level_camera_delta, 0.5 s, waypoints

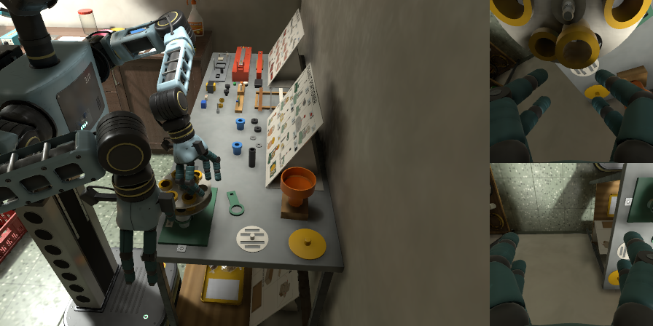R -162 484 359, 0 100 0, 6 0 100, 112, tips 19 -66 131, 19 66 131, -19 66 131, -19 -66 131. L -103 586 621, 31 93 -20, 55 0 84, 51, tips 18 34 132, 19 -34 131, -19 -34 131, -19 34 131. Base. Camera 1631, 0 64 77, 100 0 0

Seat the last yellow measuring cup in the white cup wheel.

R500500500t500500500i500500500m500500500r500500500 L479502522502487503499t500500500i500501500m500501500r500500500 B500500500
